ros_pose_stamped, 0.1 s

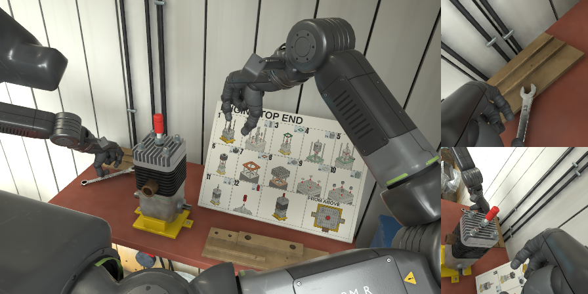R 436 -206 353, 10 14 -98, 56 81 18, 20, tips 16 22 124, 15 71 125, 6 43 74, -10 40 66, -22 39 59. L 589 211 25, 2 -5 -100, -99 12 -2, 13, tips 17 -27 107, 18 -67 108, 6 -43 74, -10 -40 66, -22 -40 59. Base. Camera -108 -326 633, 82 23 -52, 30 -95 5
right_pose: {position: {x: 0.4357, y: -0.2056, z: 0.3527}, orientation: {x: 0.297, y: 0.951, z: 0.084, w: 0.028}}
right_gripper: {position: 0.0198}
right_thumb: {thumb_x: 0.0155, thumb_y: 0.0223, thumb_z: 0.1239}
right_index: {index_x: 0.0154, index_y: 0.0711, index_z: 0.1253}
right_middle: {middle_x: 0.0061, middle_y: 0.0433, middle_z: 0.0743}
right_ring: {ring_x: -0.0102, ring_y: 0.0400, ring_z: 0.0660}
right_little: {little_x: -0.0217, little_y: 0.0394, little_z: 0.0595}
left_pose: {position: {x: 0.5894, y: 0.2112, z: 0.0251}, orientation: {x: 0.662, y: -0.749, z: 0.023, w: 0.009}}
left_gripper: {position: 0.0135}
left_thumb: {thumb_x: 0.0170, thumb_y: -0.0269, thumb_z: 0.1066}
left_index: {index_x: 0.0175, index_y: -0.0672, index_z: 0.1079}
left_middle: {middle_x: 0.0061, middle_y: -0.0434, middle_z: 0.0743}
left_ring: {ring_x: -0.0098, ring_y: -0.0404, ring_z: 0.0658}
left_little: {little_x: -0.0217, little_y: -0.0395, little_z: 0.0592}
base: {forward: 0.0000, left: 0.0000, turn_left: 0.000}

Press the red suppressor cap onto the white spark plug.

right_pose: {position: {x: 0.4357, y: -0.2055, z: 0.3527}, orientation: {x: 0.298, y: 0.951, z: 0.084, w: 0.028}}
right_gripper: {position: 0.0201}
right_thumb: {thumb_x: 0.0156, thumb_y: 0.0219, thumb_z: 0.1239}
right_index: {index_x: 0.0153, index_y: 0.0711, index_z: 0.1251}
right_middle: {middle_x: 0.0060, middle_y: 0.0434, middle_z: 0.0745}
right_ring: {ring_x: -0.0102, ring_y: 0.0400, ring_z: 0.0658}
right_little: {little_x: -0.0211, little_y: 0.0395, little_z: 0.0586}
left_pose: {position: {x: 0.5895, y: 0.2109, z: 0.0242}, orientation: {x: 0.725, y: -0.689, z: 0.027, w: 0.012}}
left_gripper: {position: 0.0134}
left_index: {index_x: 0.0175, index_y: -0.0667, index_z: 0.1079}
left_middle: {middle_x: 0.0061, middle_y: -0.0439, middle_z: 0.0741}
left_ring: {ring_x: -0.0098, ring_y: -0.0405, ring_z: 0.0650}
left_little: {little_x: -0.0216, little_y: -0.0395, little_z: 0.0593}
base: {forward: 0.0000, left: 0.0002, turn_left: 0.000}
